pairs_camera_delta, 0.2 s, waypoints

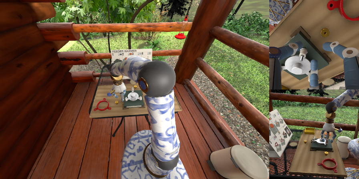R -108 55 693, 0 68 74, -43 -67 61, 48, tips 0 -36 147, 26 15 147, -26 15 147. Camera 1378, 0 -69 -73

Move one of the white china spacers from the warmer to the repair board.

position x=+32 y=-3 z=+3 rotation rx=+0.0 ry=-2.0 rz=-2.9 grip=-15 thumb thumb_x=+0 thumb_y=+13 thumb_z=+0 index index_x=-5 index_y=-3 index_z=+0 middle middle_x=+5 middle_y=-3 middle_z=+0
